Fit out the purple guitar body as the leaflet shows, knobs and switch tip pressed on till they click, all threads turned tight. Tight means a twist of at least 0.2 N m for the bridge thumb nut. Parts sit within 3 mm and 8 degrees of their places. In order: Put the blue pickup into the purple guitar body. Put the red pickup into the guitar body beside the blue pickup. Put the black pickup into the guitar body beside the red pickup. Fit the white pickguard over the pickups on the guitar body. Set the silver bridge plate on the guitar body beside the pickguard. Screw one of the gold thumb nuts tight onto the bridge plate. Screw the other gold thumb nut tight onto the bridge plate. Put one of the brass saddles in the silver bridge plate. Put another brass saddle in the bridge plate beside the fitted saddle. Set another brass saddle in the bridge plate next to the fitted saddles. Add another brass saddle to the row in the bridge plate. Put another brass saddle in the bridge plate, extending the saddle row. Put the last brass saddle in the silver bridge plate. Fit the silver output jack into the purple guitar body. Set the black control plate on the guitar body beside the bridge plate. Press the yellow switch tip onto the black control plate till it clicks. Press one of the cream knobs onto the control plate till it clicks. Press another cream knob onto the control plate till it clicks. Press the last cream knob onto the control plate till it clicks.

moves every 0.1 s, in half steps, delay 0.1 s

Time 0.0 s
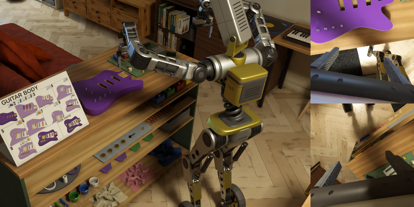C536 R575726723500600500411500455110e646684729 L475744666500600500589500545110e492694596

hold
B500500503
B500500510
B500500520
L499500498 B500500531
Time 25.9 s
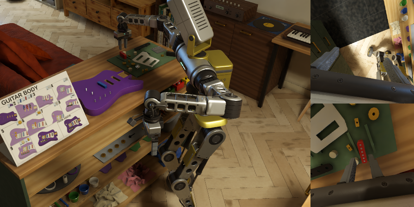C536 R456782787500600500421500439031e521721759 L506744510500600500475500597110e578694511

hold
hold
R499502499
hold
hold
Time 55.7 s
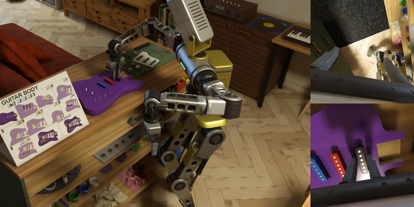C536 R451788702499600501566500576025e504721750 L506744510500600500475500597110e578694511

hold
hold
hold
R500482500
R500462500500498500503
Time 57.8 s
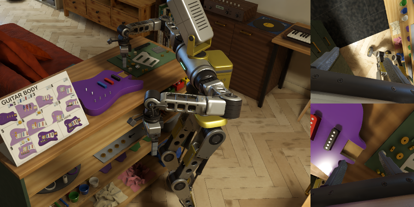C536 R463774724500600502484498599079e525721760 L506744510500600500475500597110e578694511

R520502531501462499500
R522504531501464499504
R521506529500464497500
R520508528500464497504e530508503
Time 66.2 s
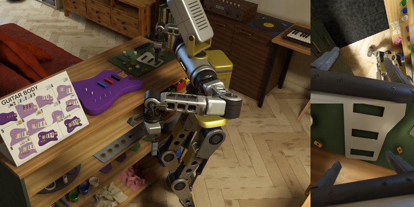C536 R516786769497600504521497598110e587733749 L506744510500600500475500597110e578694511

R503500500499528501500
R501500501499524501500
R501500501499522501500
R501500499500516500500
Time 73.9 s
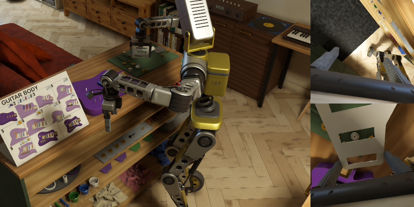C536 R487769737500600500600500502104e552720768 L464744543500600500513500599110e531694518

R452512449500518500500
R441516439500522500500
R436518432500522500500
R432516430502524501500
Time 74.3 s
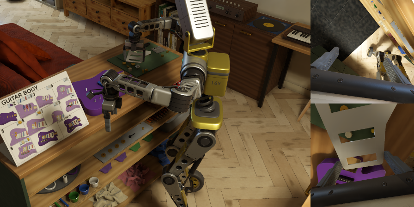C536 R477771726501600500599499489104e538721763 L464744543500600500513500599110e531694518

R432514430502524501500
R433514428500524500500
R433514428500524500500e428502442
R431514428499524502500e428502433
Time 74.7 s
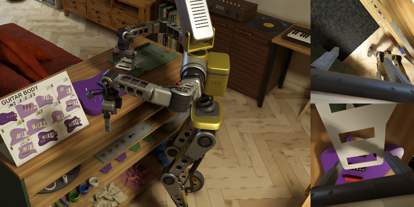C536 R462775710501600500596499471104e519723752 L464744543500600500513500599110e531694518

R430514429499524502500e435500429
R432518430500524500500e440504423
R434518431502524501500
R440520436502522501500
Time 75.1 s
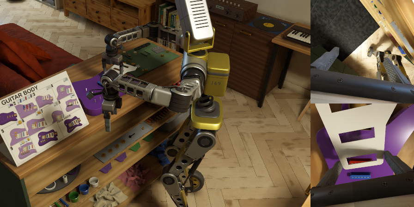C536 R446778695502600500588498453104e505723736 L464744543500600500513500599110e531694518

R449518445499518502500
R460512460499514502500
R471506472500510500500
R486504484
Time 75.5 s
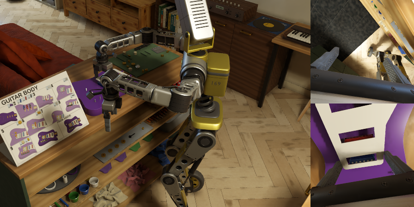C536 R435782682501600500581499441104e496725720 L464744543500600500513500599110e531694518

hold
hold
hold
R502506501499500502500
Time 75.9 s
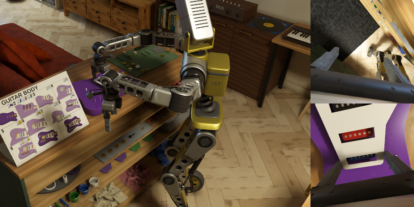C536 R433783680501600500579499439104e495725716 L464744543500600500513500599110e531694518

R500514500
R499516502500502500500
R500514500
R500512500
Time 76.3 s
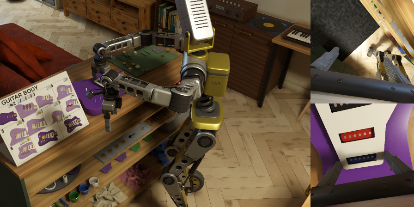C536 R433785681501600499579499439104e495726717 L464744543500600500513500599110e531694518

R500512500
R500512500
R500512500
hold
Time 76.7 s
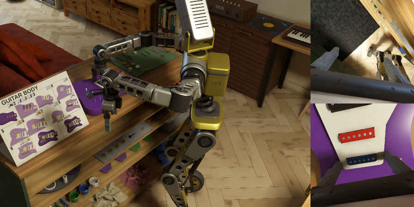C536 R433788681501600499579499439104e495728716 L464744543500600500513500599110e531694518

hold
hold
R502500501500500500510
hold
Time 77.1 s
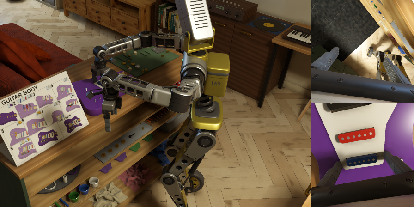C536 R433789680501600500579499439104e495728716 L464744543500600500513500599110e531694518

R500500500
hold
hold
hold
R500482500
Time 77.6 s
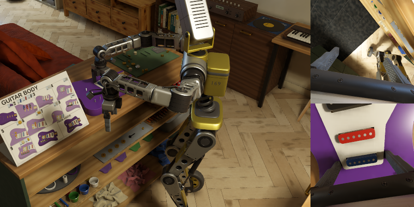C536 R433789681501600500579499439110e495728716 L464744543500600500513500599110e531694518

R501462503
R506446514500496500500
R517442529500492500497
R534456557500484500500
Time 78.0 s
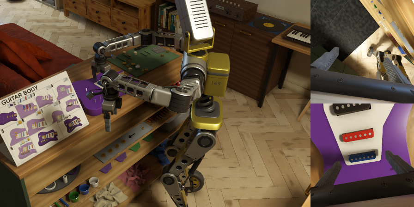C536 R434782682501600500580499440110e496725718 L464744543500600500513500599110e531694518

R546474581500478500500
R552484593500476500500
R555488597500474500496
R555494597500474500500
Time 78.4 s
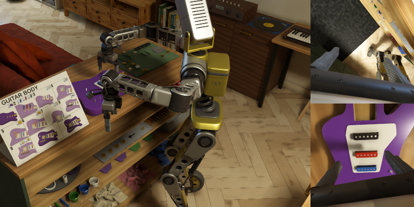C536 R443774698500600500588500452107e504721736 L464744543500600500513500599110e531694518

R555498597501474498500
R555500595501474498500
R554500594500474500496
R553500596500474500500
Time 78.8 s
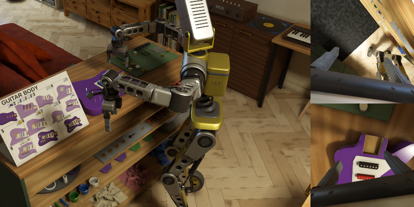C536 R455773719500600500596500471103e519721752 L464744543500600500513500599110e531694518

R555500597501476498500
R555500595501476498500
R554500594500474500500
R553502596500474500500
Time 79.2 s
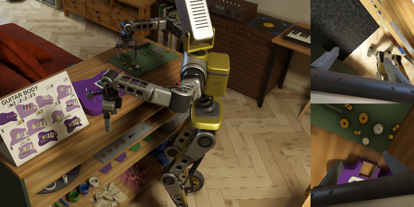C536 R467773740500600500599500490099e536722762 L464744543500600500513500599110e531694518

R555502597500474500497
R555504597500474500500
R553506596500474500500
R554508594501474498500
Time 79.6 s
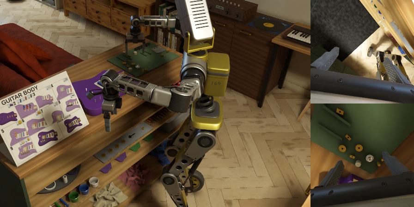C536 R479774762500600500600500510096e551722767 L464744543500600500513500599110e531694518

R554512594503474499500
R554516594502474501500
R554518594500474500500
R554522594500474500500
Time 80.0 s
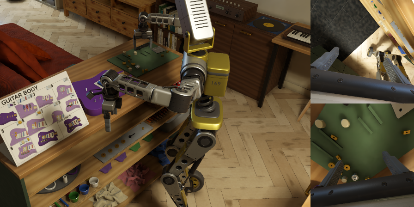C536 R491776783500600500596500529096e562722769 L464744543500600500513500599110e531694518

R552522593500474500500
R552524593502474501500
R552524593502474501500
R550522588503476499500
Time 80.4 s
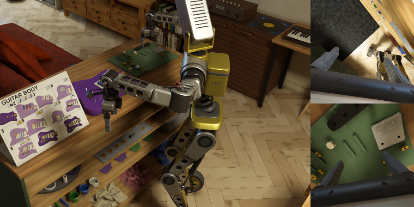C536 R503781804499600500588501547096e566722769 L464744543500600500513500599110e531694518

R542518577501478498500
R533514559500482500500e478500500
R522510540502488501500e484498501
R510506521e488500501
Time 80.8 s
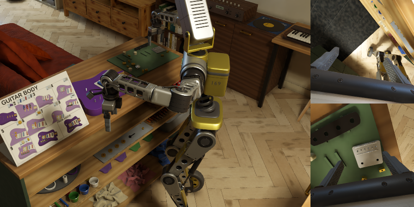C536 R512786821500600500580500561096e562723769 L464744543500600500513500599110e531694518

R502502505
hold
R500500500500500500500
hold
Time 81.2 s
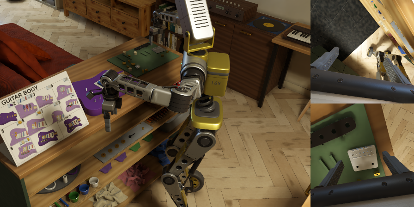C536 R514786823500600501578500562096e561723769 L464744543500600500513500599110e531694518

hold
hold
hold
R500512500
R499526502
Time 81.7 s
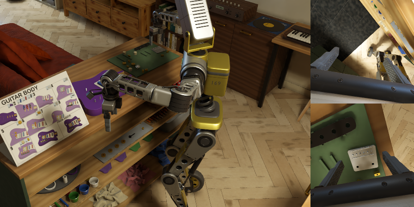C536 R513786823499600500578500562096e561723769 L464744543500600500513500599110e531694518

R499538502
R499542502498502499500
R500536500
R500528500
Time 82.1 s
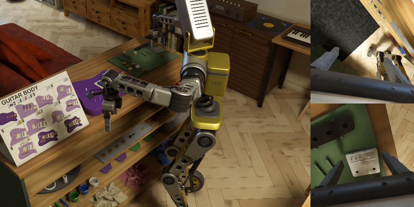C536 R513794824500600500579500562096e558725768 L464744543500600500513500599110e531694518

R500516500
hold
hold
R500498500502500501460
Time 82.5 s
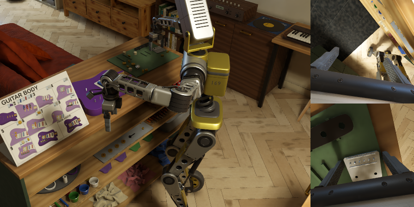C536 R513798823500600499579500562096e557727768 L464744543500600500513500599110e531694518

R500498500502500501460
R500500500500500500460
R500500500500500500490
R498500499500500500490
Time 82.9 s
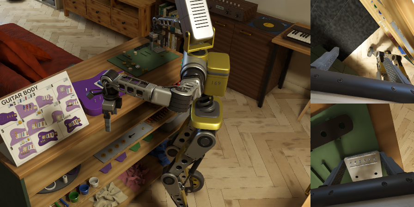C536 R513798823500600500579500562083e557726768 L464744543500600500513500599110e531694518

R500500500500500500490
hold
hold
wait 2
R497482501
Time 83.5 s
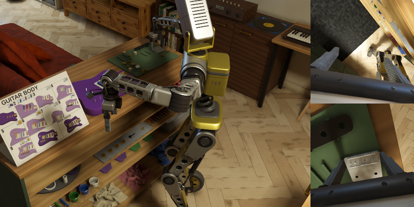C536 R513798823500600500579500562083e557727768 L464744543500600500513500599110e531694518

R498462499
R498444495
R493436487500504500500
R478440464500510500500
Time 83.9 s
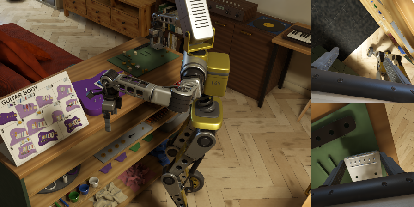C536 R513789823500600500579500561083e559724769 L464744543500600500513500599110e531694518

R464450437498516499500
R454460421498520499500
R451468415500524500500
R448476411500524500500
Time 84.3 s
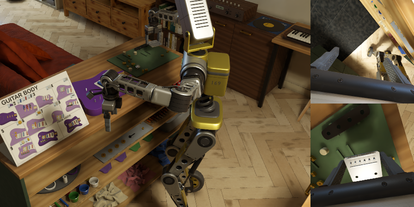C536 R505779809500600500586500551083e565722769 L464744543500600500513500599110e531694518

R447480409498524499500
R445482408498524499500
R447484409500524500500
R447490409500524500500
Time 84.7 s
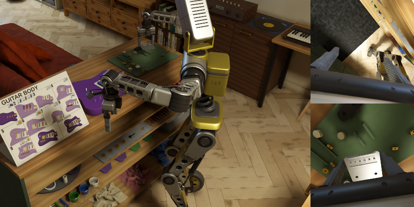C536 R493775789500600501594500534083e563721769 L464744543500600500513500599110e531694518

R447494409497524501500e460494496 Le500500500
R445496408497524501500
R445496408500524500500
R447498409500524500500
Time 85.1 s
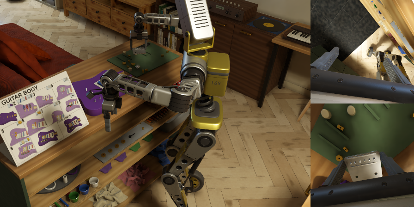C536 R481773768500600500599500516083e555721768 L464744543500600500513500599110e531694518

R447498409500524500500
R447500409498524499500
R445500408498524499500
R445498408499524502500
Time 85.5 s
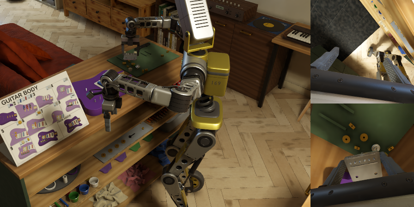C536 R470774748501600500600499498083e541721765 L464744543500600500513500599110e531694518

R447498409499524502500e433494469
R447498409500524500500
R447498409500524500500
R447500409499524502500
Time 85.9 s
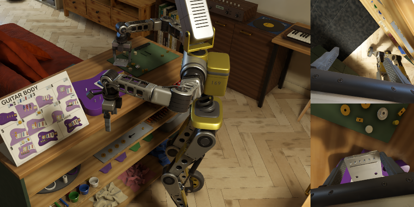C536 R458774728501600501598500480083e526721757 L464744543500600500513500599110e531694518

R446502411499524502500
R446506411500522500500
R447510409500522500500
R447512409499524502500
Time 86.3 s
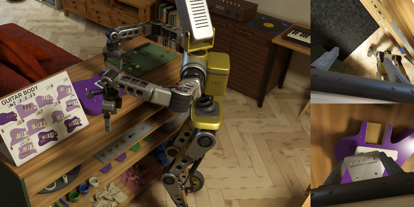C536 R446775708501600501593500463083e511722744 L464744543500600500513500599110e531694518

R447514409499524502500
R448516411499524502500
R448518411500522500500
R452518418500520500500
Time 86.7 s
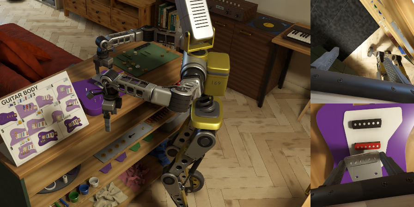C536 R434779688501600500584500446083e498723725 L464744543500600500513500599110e531694518

R458516428501518503500
R467512445501514503500
R476508463499510502500
R487504482499506502500
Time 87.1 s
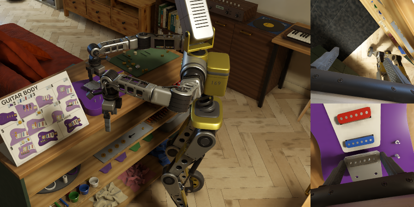C536 R426782673501600501577500436083e492725703 L464744543500600500513500599110e531694518

hold
R500498500
hold
hold
R502502501497500501500
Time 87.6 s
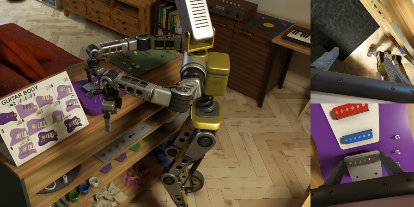C536 R425783671500600501576500434083e492725698 L464744543500600500513500599110e531694518

R502508501497498501500
R502512501
R500512500
R500512500
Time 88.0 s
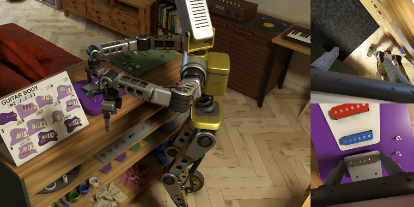C536 R425784672500600500576500435083e492726700 L464744543500600500513500599110e531694518

R500514500
R500514500
R500514500
R500508500
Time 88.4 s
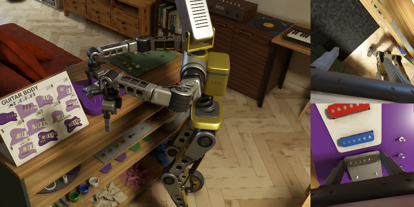C536 R425788672500600500576500435083e492728699 L464744543500600500513500599110e531694518

hold
hold
R500500500499500502510
R500500500499500502507
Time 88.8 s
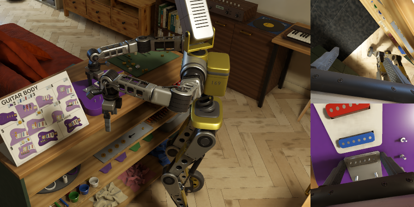C536 R425789672500600500576500435083e492728699 L464744543500600500513500599110e531694518

hold
hold
hold
hold
R500484500
